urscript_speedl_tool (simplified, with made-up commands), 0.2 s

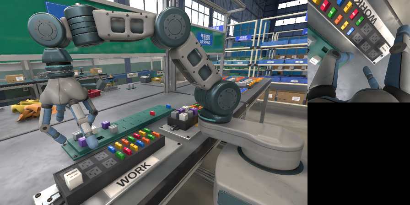R -234 194 376, 0 100 0, -68 0 -73, 44, tips 0 -31 157, 124 0 138, 0 31 157, -123 0 139. Base. Camera 326, -1 29 96, 100 4 0

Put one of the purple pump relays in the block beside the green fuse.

speedl(in_tool([-0.203, -0.104, 0.002, 0.00, 0.00, 0.00]), a=5)
rq_move(187)
set_thumb([0.000, 0.000, 0.000])
set_index([0.000, 0.000, 0.000])
set_middle([0.000, -0.007, 0.001])
set_ring([0.000, 0.000, 0.000])
set_base([0.000, 0.000, 0.00])
